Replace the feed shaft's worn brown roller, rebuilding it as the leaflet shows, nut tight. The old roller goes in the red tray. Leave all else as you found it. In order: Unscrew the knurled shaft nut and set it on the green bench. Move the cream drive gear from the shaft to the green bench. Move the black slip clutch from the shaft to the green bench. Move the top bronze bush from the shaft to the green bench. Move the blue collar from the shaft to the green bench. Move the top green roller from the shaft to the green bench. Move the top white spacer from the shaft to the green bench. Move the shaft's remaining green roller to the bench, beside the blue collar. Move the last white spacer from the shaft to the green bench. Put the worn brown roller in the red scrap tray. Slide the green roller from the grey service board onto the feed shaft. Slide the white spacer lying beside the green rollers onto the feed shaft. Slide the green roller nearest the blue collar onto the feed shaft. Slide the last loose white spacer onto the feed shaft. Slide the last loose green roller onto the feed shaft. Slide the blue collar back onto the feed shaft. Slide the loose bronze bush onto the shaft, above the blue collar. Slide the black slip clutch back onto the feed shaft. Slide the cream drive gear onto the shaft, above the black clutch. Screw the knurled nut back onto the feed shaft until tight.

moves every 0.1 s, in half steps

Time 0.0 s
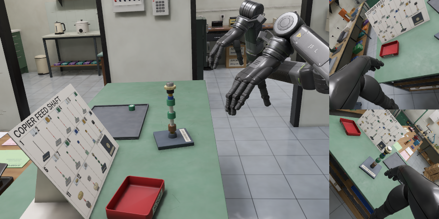C521 R560570540500600500404500473096t515488623i521606624m504606625r487607622l472604602e607584585 L553577441500600500596500527096t515512623i521394624m504394625r487393622l472396602e603561380

R504496499 L504498499
R504490499e502494501 L504490499e498502507
R506474498501500502500e504480501 L506474500501500502500e496502516
R506456500e504464499 L506454500e499496523
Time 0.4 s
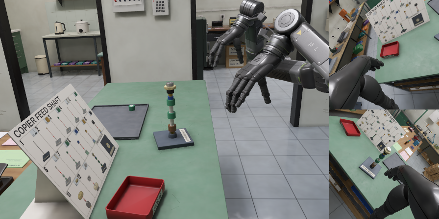C521 R560567540500600500404500473096t515488623i521606624m504606625r487607622l472604602e607583585 L553574441500600500596500526096t515512623i521394624m504394625r487393622l472396602e603561381

R508442500e500454494 L506442500e501488529
R506442498e501450496 L506442498e502482529
R501452497500500500500e503458497 L501456497e505482522
R499456496e503460497 L499458496e506480519
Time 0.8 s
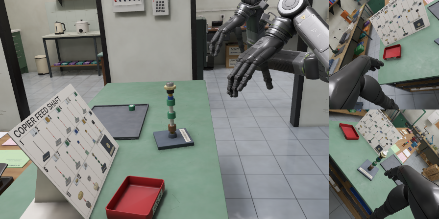C521 R560557540499600500404499473096t515488623i521606624m504606625r487607622l472604602e607574584 L554564441500600500596500527096t515512623i521394624m504394625r487393622l472396602e603558385

R499458496e505462496 L499460498e508476519
R499462498e513460502 L501464497e509474514
R499476498e517468507 L501480497e509480508
R499492498 L499494498500500500500
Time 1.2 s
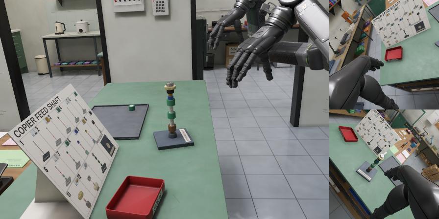C521 R560551540499600500404499473096t515488623i521606624m504606625r487607622l472604602e608566584 L554559441499600500596500527096t515512623i521394624m504394625r487393622l472396602e605554387

hold
R501498497499500498500
L501496497500500500500
R503496497500500500500
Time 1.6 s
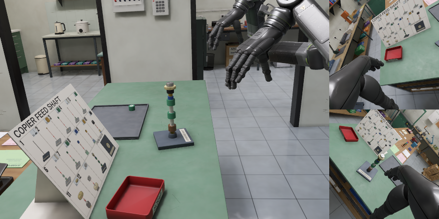C521 R559552540500600500404500473096t515488623i521606624m504606625r487607622l472604602e609566584 L553559441500600500596500527096t515512623i521394624m504394625r487393622l472396602e605554387

L506494498
L506482498e501480504
R504496499 L504474499e504464501
L502476499e504466501
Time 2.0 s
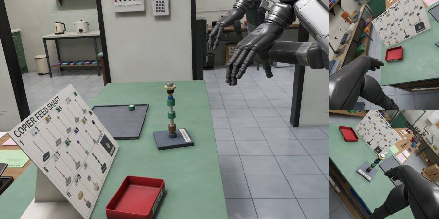C521 R560552540500600500404500473096t515488623i521606624m504606625r487607622l472604602e609566584 L553556441500600500596500527096t515512623i521394624m504394625r487393622l472396602e606551387

Le502484499
hold
hold
L503496497
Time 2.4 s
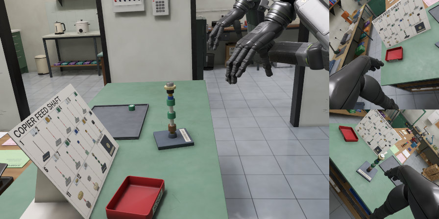C521 R560552540500600500404500473096t515488623i521606624m504606625r487607622l472604602e609566584 L553556441500600500596500527096t515512623i521394624m504394625r487393622l472396602e606549387

hold
hold
L505496496
L507494496
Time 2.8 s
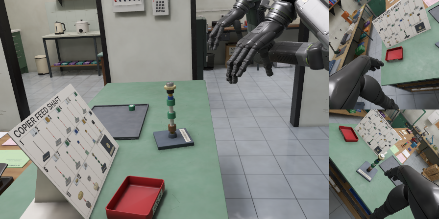C521 R560552540500600500404500473096t515488623i521606624m504606625r487607622l472604602e609566584 L553556441500600500596500527096t515512623i521394624m504394625r487393622l472396602e606549387

hold
hold
hold
hold
B503496497
